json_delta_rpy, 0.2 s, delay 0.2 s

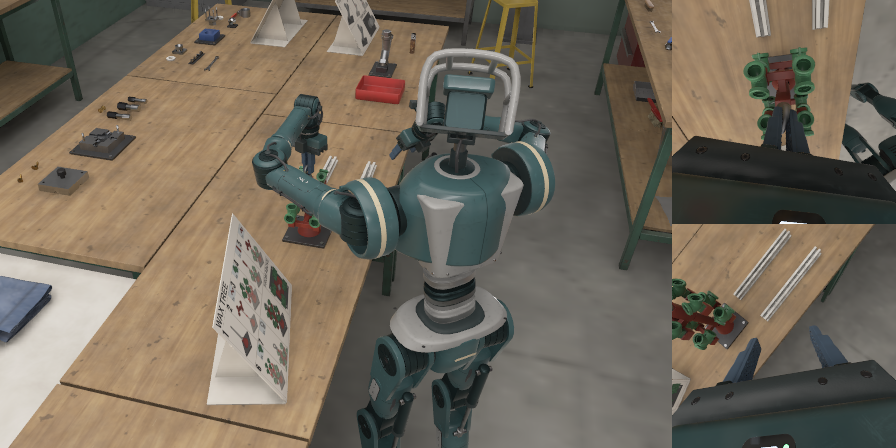R 489 -137 283, 55 11 -82, 19 -98 -1, 69. L 572 141 243, 0 0 -100, -85 -52 0, 7. Base. Camera -986 762 1283, 73 -33 -60, -41 -91 1

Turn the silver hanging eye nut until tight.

{"left": {"position": {"x": -0.4, "y": -0.2, "z": 0.0}, "rotation": {"roll": 0.0, "pitch": 0.0, "yaw": -25.4}, "grip": 0.00}}
